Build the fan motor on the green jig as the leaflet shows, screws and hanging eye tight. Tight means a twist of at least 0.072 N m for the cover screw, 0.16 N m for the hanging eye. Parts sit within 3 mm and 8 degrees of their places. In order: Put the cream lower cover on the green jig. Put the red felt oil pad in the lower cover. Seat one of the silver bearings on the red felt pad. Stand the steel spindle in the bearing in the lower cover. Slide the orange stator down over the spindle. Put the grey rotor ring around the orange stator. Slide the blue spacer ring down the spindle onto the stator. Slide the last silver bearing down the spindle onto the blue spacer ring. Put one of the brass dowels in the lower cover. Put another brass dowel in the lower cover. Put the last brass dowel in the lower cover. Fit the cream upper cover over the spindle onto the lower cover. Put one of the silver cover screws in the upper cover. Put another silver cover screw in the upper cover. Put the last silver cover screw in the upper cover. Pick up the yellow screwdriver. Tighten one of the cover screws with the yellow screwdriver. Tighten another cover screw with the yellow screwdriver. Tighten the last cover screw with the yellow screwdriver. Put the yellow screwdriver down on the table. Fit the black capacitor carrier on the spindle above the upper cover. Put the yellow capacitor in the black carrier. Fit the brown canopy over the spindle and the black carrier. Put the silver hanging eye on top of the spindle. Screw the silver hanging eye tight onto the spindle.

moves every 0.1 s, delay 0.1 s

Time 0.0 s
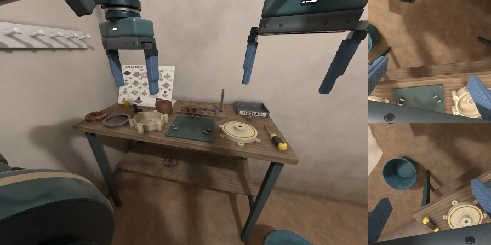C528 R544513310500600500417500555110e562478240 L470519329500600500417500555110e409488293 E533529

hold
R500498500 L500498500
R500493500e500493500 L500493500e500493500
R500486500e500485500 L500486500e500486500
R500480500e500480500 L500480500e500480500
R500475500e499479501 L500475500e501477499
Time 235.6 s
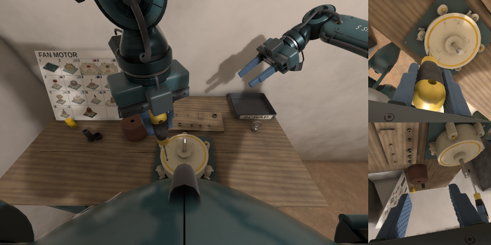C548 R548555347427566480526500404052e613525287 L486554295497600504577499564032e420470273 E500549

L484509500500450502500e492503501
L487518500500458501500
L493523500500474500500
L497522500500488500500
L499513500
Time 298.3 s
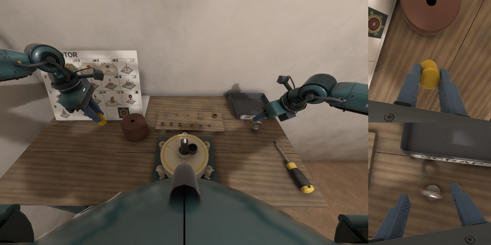C548 R578597345486591539594500534056e629530264 L427586334515599502515500401025e376521271 E500549

L556485481500504500500
L557484481499503500500
L556484482499503499500
L557484482500504499500e527481524
L557485481500504500500
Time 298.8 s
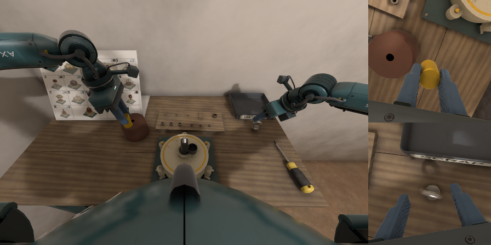C548 R578597345486591539594500534056e629530264 L457578324515599501508500400025e384513281 E500549

L557484481500503500500
L557484481500503500500
L556484482500504499500
L556485482500504499500e544481518
L557485482500503499500
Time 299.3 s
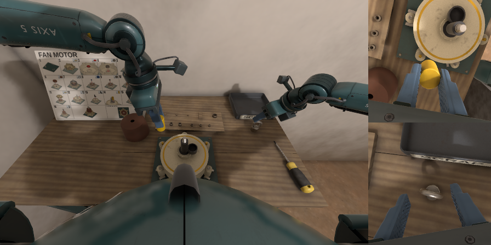C548 R578597345486591539594500534056e629530264 L487570313515599500501500400025e404503294 E500549

L553490483501503500500
L543500486500503500500
L529513491
L515527495
L505533499
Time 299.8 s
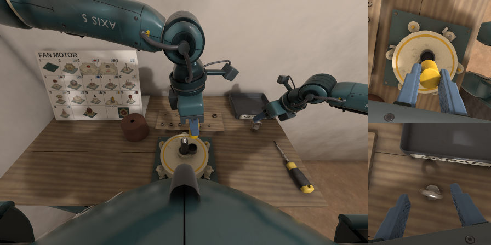C548 R578597345486591539594500534056e629530264 L510572305515599499497499400025e428499302 E500549

L501530500
L500520500501500500500
hold
L499502500
hold
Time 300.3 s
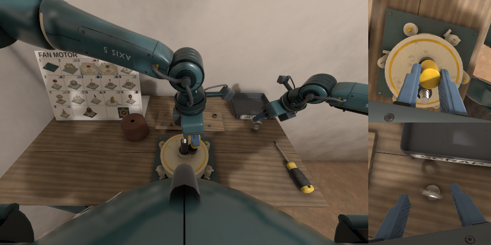C548 R578597345486591539594500534056e629530264 L510581305515599499497500400025e430503304 E500549

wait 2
L497505500
L495510500e498501500
L496513500
L498512500
L500513500
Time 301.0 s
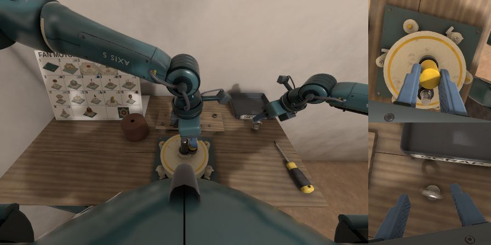C548 R578597345486591539594500534056e629530264 L509585305515599499497500400025e429504305 E500549

L500512500
L500507500
L500503500
hold
hold
L500503500500500500540
